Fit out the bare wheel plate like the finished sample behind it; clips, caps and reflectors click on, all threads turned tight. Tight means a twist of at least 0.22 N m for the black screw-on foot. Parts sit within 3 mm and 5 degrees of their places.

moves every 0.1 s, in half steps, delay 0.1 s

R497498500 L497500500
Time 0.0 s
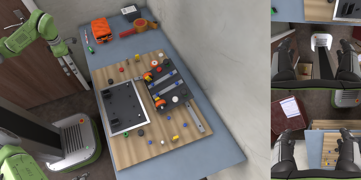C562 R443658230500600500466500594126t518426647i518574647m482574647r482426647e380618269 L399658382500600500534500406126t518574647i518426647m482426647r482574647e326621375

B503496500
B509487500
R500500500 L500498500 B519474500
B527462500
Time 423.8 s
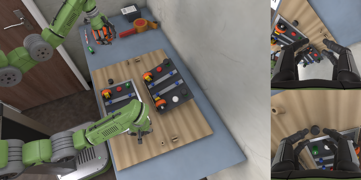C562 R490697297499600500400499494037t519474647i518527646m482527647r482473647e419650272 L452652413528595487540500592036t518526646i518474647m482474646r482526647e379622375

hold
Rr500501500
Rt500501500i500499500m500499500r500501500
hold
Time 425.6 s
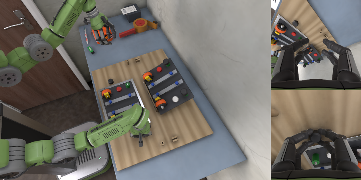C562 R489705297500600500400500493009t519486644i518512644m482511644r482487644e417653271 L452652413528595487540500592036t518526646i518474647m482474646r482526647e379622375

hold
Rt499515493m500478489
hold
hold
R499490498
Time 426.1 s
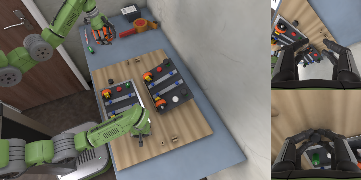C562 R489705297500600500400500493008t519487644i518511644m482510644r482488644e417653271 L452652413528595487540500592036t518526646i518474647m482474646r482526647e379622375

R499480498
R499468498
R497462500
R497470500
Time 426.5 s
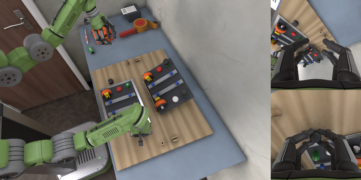C562 R490701297500600500400500493008t519487644i518511644m482510644r482488644e417652271 L452652413528595487540500592036t518526646i518474647m482474646r482526647e379622375

hold
hold
hold
hold
R498476525
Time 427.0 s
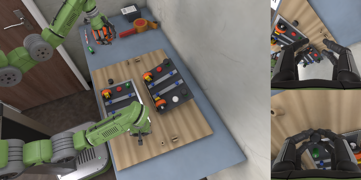C562 R489698297500600500400500493008t519487644i518511644m482510644r482488644e418651271 L452652413528595487540500592036t518526646i518474647m482474646r482526647e379622375

R495456554
R494454578
R494474583
R496490573
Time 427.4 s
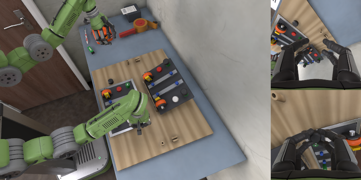C562 R489691308500600500400500493008t519487644i518511644m482510644r482488644e420647275 L452652413528595488540500592036t518526646i518474647m482474646r482526647e379622375

R496502558
R497510534
R497516515
R497512503
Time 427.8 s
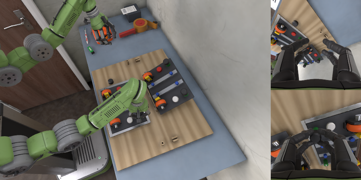C562 R489693319500600500400500493008t519487644i518511644m482510644r482488644e423645281 L452652413528595487540500592036t518526646i518474647m482474646r482526647e379622375

hold
hold
hold
hold
R499506498
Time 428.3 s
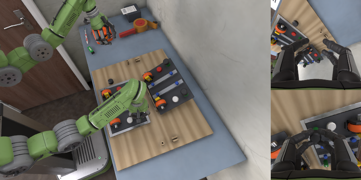C562 R488694319500600500400500493008t519487644i518511644m482510644r482488644e423645281 L452652413528595487540500592036t518526646i518474647m482474646r482526647e379622375

R499512498
hold
R500502497500500500500
hold
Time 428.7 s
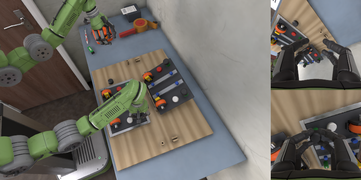C562 R488695319500600500400500493008t519488644i518511644m482510644r482488644e422646281 L452652413528595487540500592036t518526646i518474647m482474646r482526647e379622375

hold
Re503498500 L493516472495528497500t500506500i500494500m500494500r500506500e499520498
Re503496500 L488536445492554494500e496538495
L484558430491566492500
L484572428491566492500
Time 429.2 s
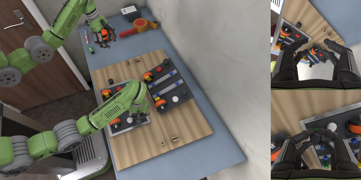C562 R488695319500600500400500493008t519488644i518511644m482510644r482488644e423646281 L450656406527594478560502580046t518531646i518469647m482469646r482531647e378628374

L483582426489564493500
L484584428489560493500
L484586430489558493500e493532482
Re504506502 L485586432491558492500e497512490
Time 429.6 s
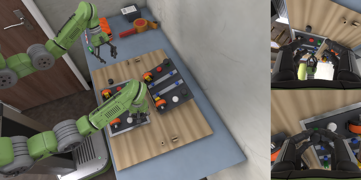C562 R488695319500600500400500493008t519488644i518511644m482510644r482488644e423645281 L447673391518590461589503546048t518532646i518468647m482468646r482532647e376636370

L485586435492554494500
Ri501476487m501477488r501525487 L487582441492550494500
L491568458493534495500
L495548475497518497500
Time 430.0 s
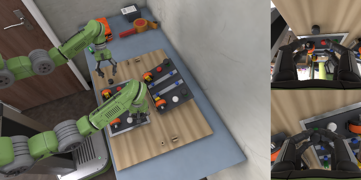C562 R488695319500600500400500493008t519488644i518511644m482510644r482488644e423646281 L444690379505587451599501511048t518532646i518468647m482468646r482532647e376641368

L497526487
hold
Ri501476487m501477488r501525487
Ri501476487m501477488r501525487
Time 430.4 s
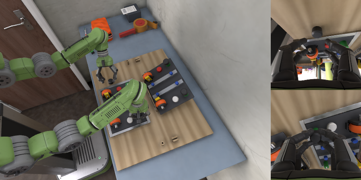C562 R488695319500600500400500493008t519488644i518511644m482510644r482488644e423646281 L443695377503587450600500506048t518532646i518468647m482468646r482532647e376643367

Ri501476487m501477488r501525487
Ri501476487m501477488r501525487
Ri501476487m501477488r501525487
Ri501476487m501477488r501525487
Ri501476487m501477488r501525487 L499502498t500498500i500503500m500503500r500497500
Ri501476487m501477488r501525487 L502518499i500504499r500496499
Ri501476487m501477488r501525487 L504532499t500493499i500511498m500510499r500489498
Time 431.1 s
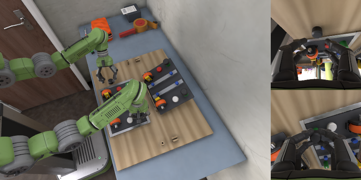C562 R488695319500600500400500493008t519488644i518511644m482510644r482488644e423646281 L443696377503587450600500506046t518531646i518469647m482469646r482531647e375643367

Rt499514493i501476487m501477488r501525487 L503536497t500499500i500501500m500501500r500499500
Ri501476487m501477488r501525487 L502530499t500494499i500508499m500508499r500492499
Ri501476487m501477488r501525487 L499516498t500501501i500497501m500498501r500503501
Ri501476487m502477488r501525487
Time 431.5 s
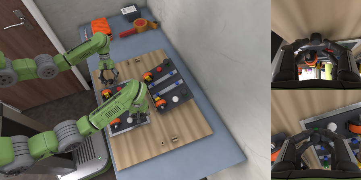C562 R488695319500600500400500493008t519488644i518511644m482510644r482488644e423646281 L444703377503587450600500506034t518526646i518476646m482475646r482524646e376646367

Ri502476487m502477488r502525487 L499500498
Ri502476487m502477488r502525487 Lt500497500i500503500m500503500r500497500
Ri502476487m502477488r502525487 Lt500494500i500505500m500506500r500495500
Ri502476487m502477488r502525487 Li500505500
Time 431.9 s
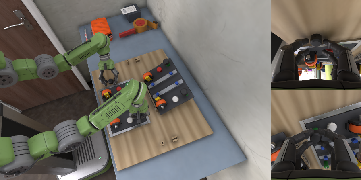C562 R488695319500600500400500493008t519488644i518511644m482510644r482488644e423646281 L444703377503587450600500506034t518525647i518475647m482476647r482525646e376647367

Ri502476488m502477488r502525487 Lt500495500i500505500m500506500r500495500
Ri502476488m502477488r502525487 Lt500500499i500501500m500506500r500495500
Ri502476487m502477488r502525487 Lm500506499r500495500
Ri502476487m502477488r502525487 Li500500499m500506499r500495500
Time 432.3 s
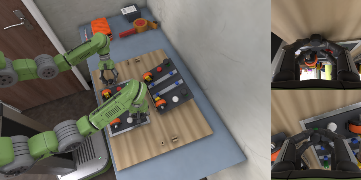C562 R488695319500600500400500493008t519488644i518511644m482510644r482488644e423646281 L444703377503587450600500506032t518524647i518476647m482482647r482520646e376647367

Ri502476487m502477488r502525487 Lm500505500r500495500
Ri502476487m502477488r502525487 Lt500501500m500504500r500495500
Ri502476487m502477488r502525487 Lm500504500r500495500
Ri502476487m502477488r502525487 Lm500505500r500495500
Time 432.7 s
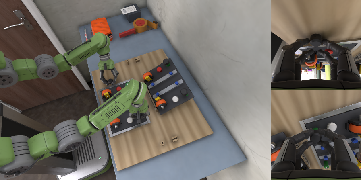C562 R488695319500600500400500493008t519488644i518511644m482510644r482488644e423646281 L444703377503587450600500506033t518525646i518476646m482488646r482513647e376647367

Ri502476487m502477488r502525487 Lr500495500
Ri502476487m502477488r502525487 Lm500505500r500495500
Ri502476487m502477488r502525487 Lm500505500r500495500
Ri502476487m502477488r502525487 Lm500502500r500497500
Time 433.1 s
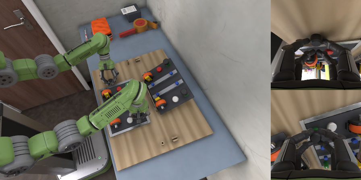C562 R488695319500600500400500493008t519488644i518511644m482510644r482488644e423646281 L444703377503587450600500506034t518525646i518476646m482492647r482508647e376647367

Ri502476487m502477488r502525487 Lt500494499i500509498m500507496r500492496
Ri502476487m502477488r502525487 Lt500499500i500502500m500503499r500497499
Rt498514494i502476487m502477488r502525487 Lr500497499
Ri502476487m502477488r502525487 Lt500494498i500509497m500510495r500489495
Ri502476487m502477488r502525487 Lt500487496i500518494m500518491r500481491
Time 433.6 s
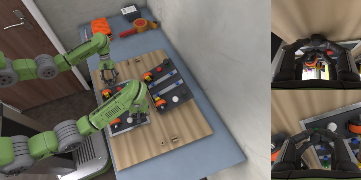C562 R488695319500600500400500493008t519487644i518511644m482510644r482488644e423646281 L444703377503587450600500506032t518524646i518477646m482494647r482507647e376647367

Rt499514493i502476487m502477488r502525487 Lt500485495i500521492m500521488r500479488
Ri502476487m502477488r502525487 Lm500521489
Ri502476487m502477487r502524487 Lt500486495r500479489
Ri502476487m502477487r502524487
Ri502476487m502477487r502525487 L499496498m500521489
Ri502476487m502477488r502525487 L499490498
Ri502476487m502477488r502524487 L499480498
